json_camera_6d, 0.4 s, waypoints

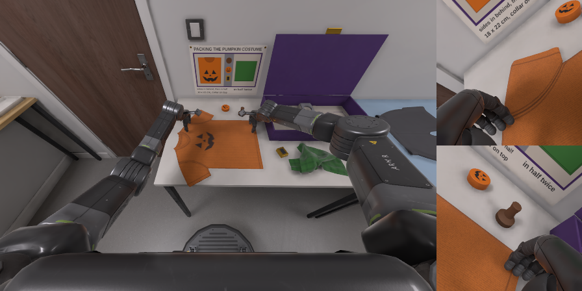R 192 -108 823, 0 60 80, 0 -80 60, 50, tips 15 14 124, 21 79 125, 4 79 125, -12 80 122, -27 82 109. L -174 -112 827, 0 60 80, 0 80 -60, 50, tips 15 -14 124, 21 -79 125, 4 -79 125, -12 -80 122, -27 -81 109. Base. Head 0 52. Camera 1420, 0 -60 -80
{"right": {"position": [0.192, -0.108, 0.823], "rotation": [-1.000, -0.004, 0.002, 0.004, -0.797, 0.604], "gripper": 0.050, "thumb": [0.015, 0.014, 0.124], "index": [0.021, 0.079, 0.125], "middle": [0.004, 0.079, 0.125], "ring": [-0.012, 0.080, 0.122], "little": [-0.027, 0.082, 0.109]}, "left": {"position": [-0.174, -0.112, 0.827], "rotation": [1.000, 0.002, -0.001, -0.002, 0.797, -0.605], "gripper": 0.050, "thumb": [0.015, -0.014, 0.124], "index": [0.021, -0.079, 0.125], "middle": [0.004, -0.079, 0.125], "ring": [-0.012, -0.080, 0.122], "little": [-0.027, -0.081, 0.109]}, "base": [0.000, 0.000, 0.000], "head": [-0.001, 0.906]}

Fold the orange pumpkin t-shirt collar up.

{"right": {"position": [0.189, -0.102, 0.830], "rotation": [-1.000, -0.007, 0.004, 0.008, -0.797, 0.604], "gripper": 0.050, "thumb": [0.015, 0.014, 0.125], "index": [0.021, 0.080, 0.125], "middle": [0.004, 0.080, 0.125], "ring": [-0.012, 0.081, 0.122], "little": [-0.027, 0.082, 0.109]}, "left": {"position": [-0.174, -0.107, 0.835], "rotation": [1.000, 0.002, -0.001, -0.003, 0.797, -0.604], "gripper": 0.050, "thumb": [0.015, -0.014, 0.124], "index": [0.021, -0.079, 0.125], "middle": [0.004, -0.079, 0.125], "ring": [-0.012, -0.080, 0.122], "little": [-0.027, -0.082, 0.109]}, "base": [0.000, 0.000, 0.000], "head": [0.001, 0.906]}
